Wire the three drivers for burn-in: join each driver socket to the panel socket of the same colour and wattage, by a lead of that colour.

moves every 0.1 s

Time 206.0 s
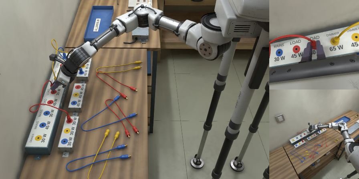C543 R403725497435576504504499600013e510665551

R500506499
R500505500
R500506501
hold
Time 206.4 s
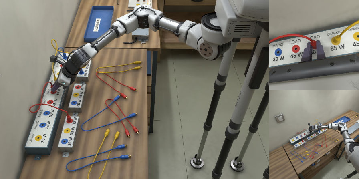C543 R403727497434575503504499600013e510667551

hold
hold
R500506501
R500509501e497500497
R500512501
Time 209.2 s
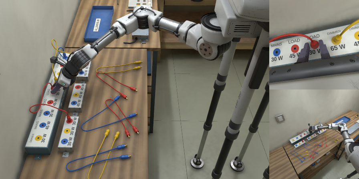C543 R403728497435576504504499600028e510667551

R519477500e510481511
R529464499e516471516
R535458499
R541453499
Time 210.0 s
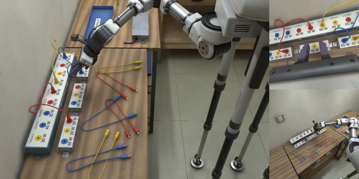C543 R434702501440580505503496600028e528646565

R552518538507496471500
R547525538507495467500
R544525536507495467500e504495501
R542523535506495467500e499498499
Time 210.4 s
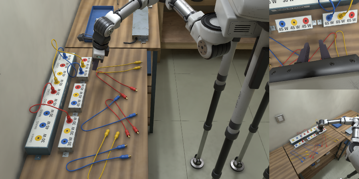C543 R454710515476597511493487599028e535643568

R542521535506495467500e494499496
R541520534505494466500
R541519534504494466500
R542519534503495466500
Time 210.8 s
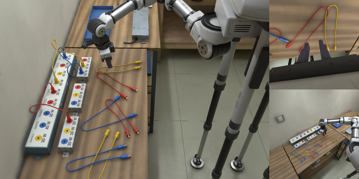C543 R470718529520596517480487597028e532644567

R543519535503495466500e490509496
R544521537503495467500e488503493
R543523537502496469500e489498492
R538525534501497476500e492499494
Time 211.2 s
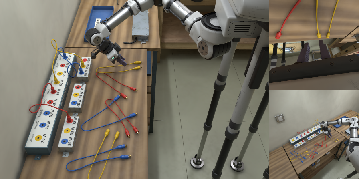C543 R488726543559578522469496595028e528646565

R531524528501498485500e498505500
R518516517501499493500
hold
hold
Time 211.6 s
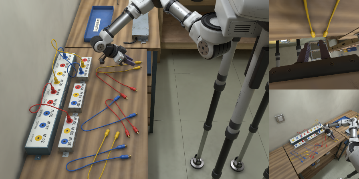C543 R497733551569568524468500595028e528648565

hold
hold
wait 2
R499499500
hold
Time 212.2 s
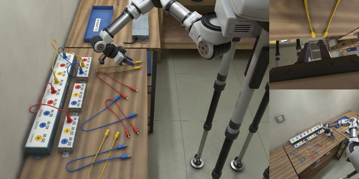C543 R496733551569568524468500595028e528648565

hold
hold
R508509503500502500500
R515518505500503500500
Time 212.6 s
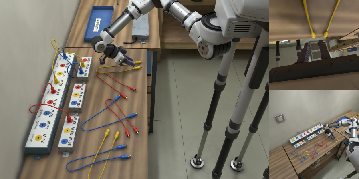C543 R498735551569568523469500595028e528648565

R516522505
R511519504500501500500
R506517502
R503514501e498507500
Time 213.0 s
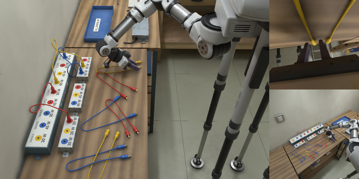C543 R502743553570568521471500596028e531653568

R501509500e498503499
Re499499499
hold
hold
hold
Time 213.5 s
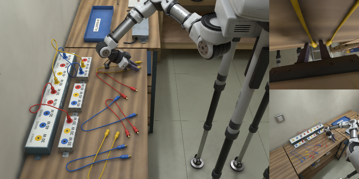C543 R502744553570568522471500596028e530653567

R500502500500500500472
hold
hold
hold
hold
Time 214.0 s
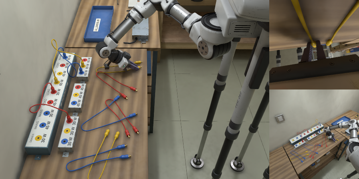C543 R502744553570568522471500596013e530653567

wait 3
R501490497
R501477492499500501500
R500464483497500506500
R499460475495500512500
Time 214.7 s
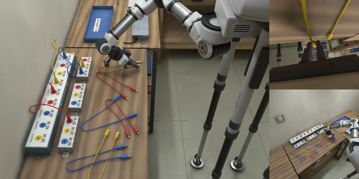C543 R502736549568571521470500596013e533648568

R497456468493500519500e532460506
R496454464491500524500e543466510
R495449467489500528500e555480516
R494447474488500530500e563500521
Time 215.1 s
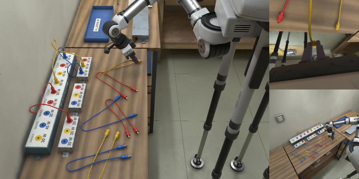C543 R501717536542590513469501595013e549635572

R492444483488500531500e566504519
R492444488489500531500
R492442491489500531500
R492442492488500531500
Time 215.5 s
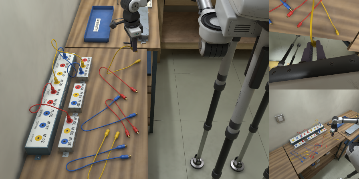C543 R498695530500600499468501595013e575636577

R491439493488500531500e555519504
R491437494489499531500e547520501
R492434494490499530500e538523501
R493434494490499528500e527523501
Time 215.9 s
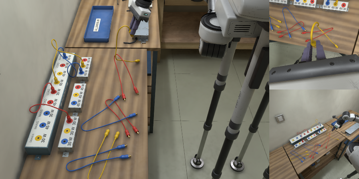C543 R495670527459590485466500594013e594644578

R494440496492500523500e516516500
R495449497494500518500e509510500
R497469498496500510500e505506501
R498487499
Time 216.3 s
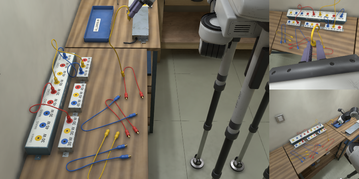C543 R493650525438576478466499594013e599648578

hold
hold
hold
hold
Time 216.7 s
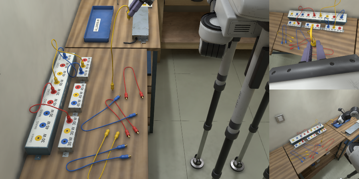C543 R493649525438575478466500594013e598648578

hold
hold
R500500500500500501500
hold
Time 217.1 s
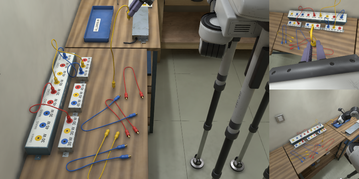C543 R493649525438575478466500594013e599648578

hold
hold
hold
hold
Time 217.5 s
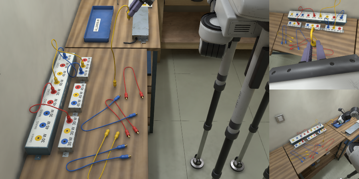C543 R493649525438575478466500594013e599648578

hold
hold
hold
hold
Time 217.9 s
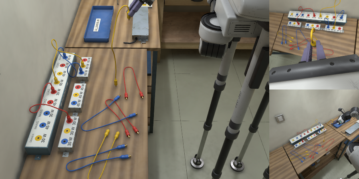C543 R493649525438575478466500594013e599648578

hold
hold
hold
hold
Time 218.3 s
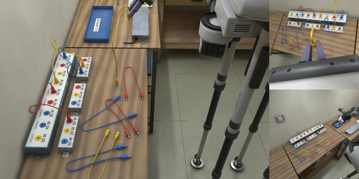C543 R493649525438575478466500594013e599648578

hold
hold
hold
hold
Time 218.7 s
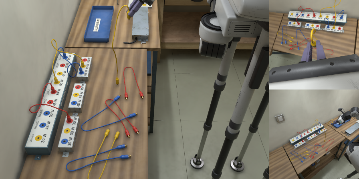C543 R493649525438575478466500594013e599648578

hold
hold
hold
hold
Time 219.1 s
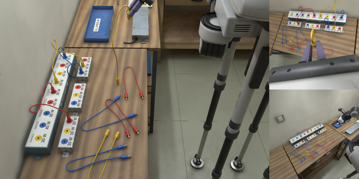C543 R493649525438575478466500594013e599648578

hold
hold
hold
hold
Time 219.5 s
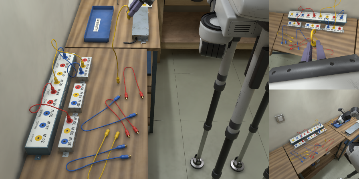C543 R493649525438575478466500594013e599648578

hold
hold
hold
R494514494500499500500
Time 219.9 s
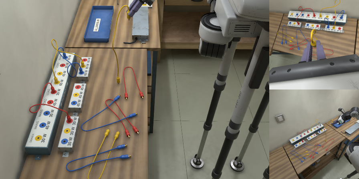C543 R493649525438575478466500594013e599648578

R488529487500498500500
R482542480500497500500e484509504
R479547477500496499500e482507505
R478551475500496499500
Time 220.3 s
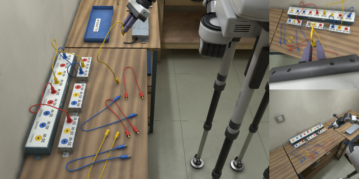C543 R485667517440575474461500592013e593652580

R478553474500495500500
R477554474501495500500e468514505
R477554474501494500500e467514504
R477554474500494500500e464515501
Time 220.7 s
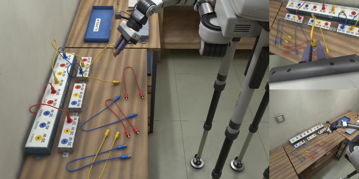C543 R476688507442576470454500589013e580657582

R477554474500494500500
R475553475500494500500
R472551476500494500500
R465547478500495500500e457525493
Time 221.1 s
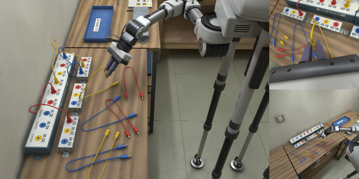C543 R465709497445576465447500585013e564667581

R457539482500495501500e454520488
R447524490500495501500e454511486
R441512499500495500500
R441505504500496500500
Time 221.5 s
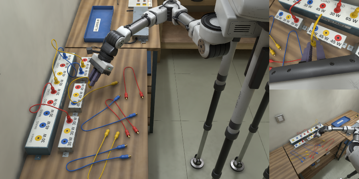C543 R444718494447575461441501581013e546673576

R447507505500497501500
R459514505e473509485
R471520504e482509489
R485515502
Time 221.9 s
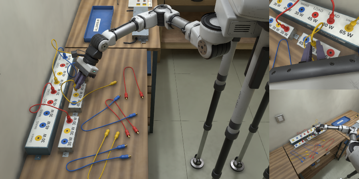C543 R429724495448575460439500579013e534676570

R494506501
R499500501
R500500501
hold
hold
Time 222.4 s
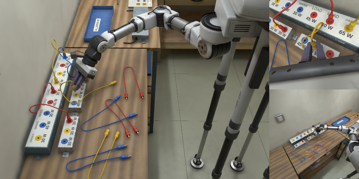C543 R428725496447575460439500580013e534677570

R510505501
R520509502
R523508503
R518504502
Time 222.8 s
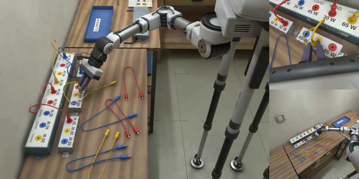C543 R435727496447575460440500580013e538679572

R503504500
R488504499
R478503499e482498491
R479502499
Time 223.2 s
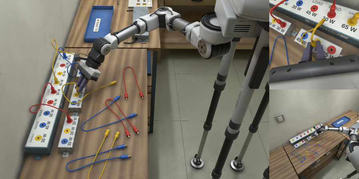C543 R430729496447575460439500579013e536680571

R486501500
R495501500
R499503500
R500505500
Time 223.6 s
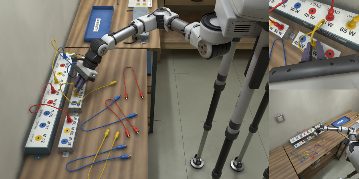C543 R428730496447575460439500580013e534680569

R500506500
R500506500
hold
hold
R500504500501500499500
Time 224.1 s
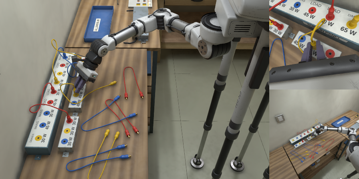C543 R428730496447575460439500580013e534681569

hold
hold
R500507500
R500510500
R500512500
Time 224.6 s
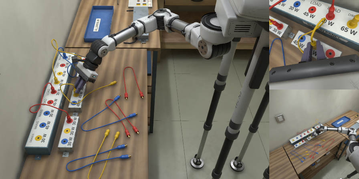C543 R428731496446574460439500580013e534681569

R500514500
R500517500
R500519500
R500518500
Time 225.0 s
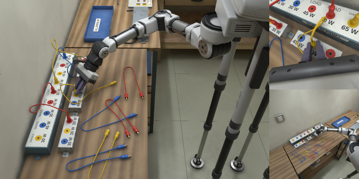C543 R428732496445573459439499579013e535683569

R500521500
hold
R500520500
R500515500
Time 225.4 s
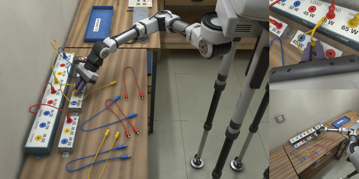C543 R428732496445572459439499579013e535684569

R499508500e494494498
R499503500e493490498
R500499500
R500498500
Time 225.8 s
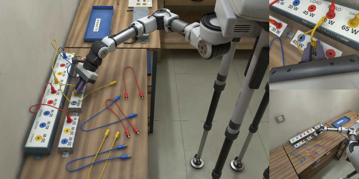C543 R428732496447575460439500580013e534681569

hold
hold
R500498500500500500515
hold
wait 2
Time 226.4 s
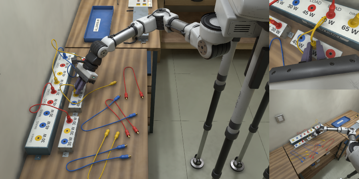C543 R428732496447575460439500580019e533681569

hold
R501501501
hold
hold
hold
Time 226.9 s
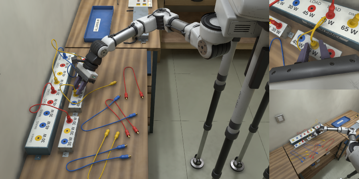C543 R428732496447575460439500580028e534681569

R507490505
R514480511501500499500
R519475515504500494500
R521478516509500487500
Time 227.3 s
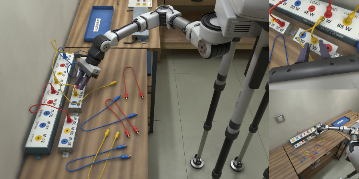C543 R433726500449577462440500580028e537676572

R522484515513500481500
R523490514516500477500
R523495514518501475500e473456482
R523498514519501474500e471461478
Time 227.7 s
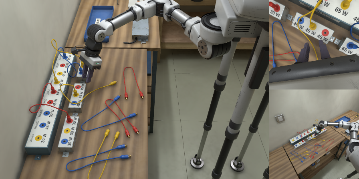C543 R441721505471593476440501580028e531660569

R523501514519501474500e470470475
R523502514518500474500e470478473
R522504514518500475500
R521506513519500475500
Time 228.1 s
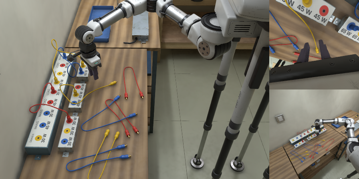C543 R451722511510599504442502581028e519650559

R520508512519501475500
R519510512519501475500e469502466
R519512511519500475500e470499462
R518514511519500476500e471497458
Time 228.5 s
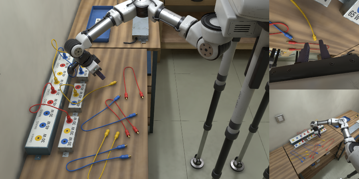C543 R459726516543586528443502582028e507650545

R518518511516500480500e477502465
R517522510512500485500e485511478
R511516507506500492500e492511490
hold
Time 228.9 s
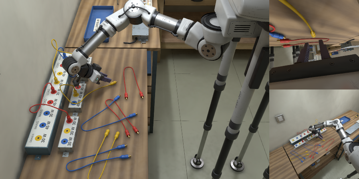C543 R466733519561568541444501583028e500653535

hold
hold
hold
R507509504
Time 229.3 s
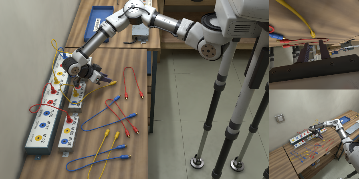C543 R466733519560568541444500583028e500653535

R513517508
R514521509500499500500
R509519506
R506517503
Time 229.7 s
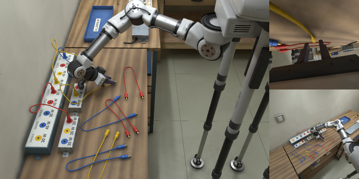C543 R470739522560569541443500582028e501656539

R503514502
R501509501
hold
hold
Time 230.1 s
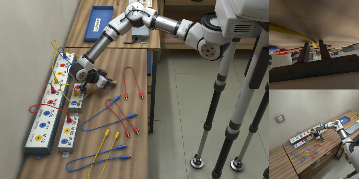C543 R471744523560568542443500582028e501658539

R500502500500500500472
hold
hold
hold
hold
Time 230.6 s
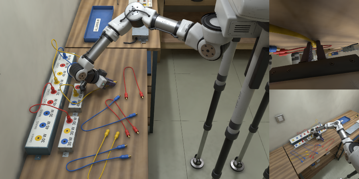C543 R471744523560568542443500582013e501658539

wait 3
R496489501e499492498
R490475502500500501500e501483498
R483460502499502508500e507470504
R479455503498503515500e513463509
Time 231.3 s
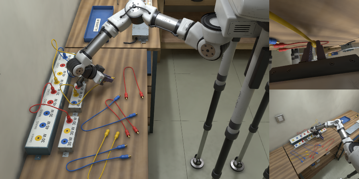C543 R467735523558571541444498583013e502652539

R473452503497505523500e521456514
R470453503497506528500e526456516
R468455503496507530500e529467522
R468458502495508530500e530487529
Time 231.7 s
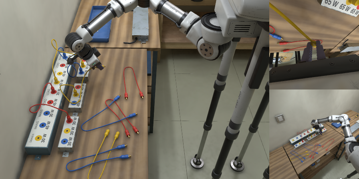C543 R456716524531588534454483587013e512635546

R465464503493508530500e528501531
R462469504493508530500e523510528
R457475504492508530500e518510522
R453481505491509530500e514510517
